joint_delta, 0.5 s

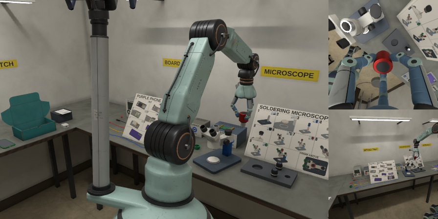R joints 22 23 85 3 63 71, 491 -199 287, 1 -1 -100, -7 -100 1, 37, tips 0 -26 146, 22 12 146, -24 14 146. Torso joints 271. Base. Camera -697 -218 686, 90 31 -31, 33 -95 -1

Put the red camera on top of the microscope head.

R380472512485515562485t500520491i475487486m526484485 B500500500
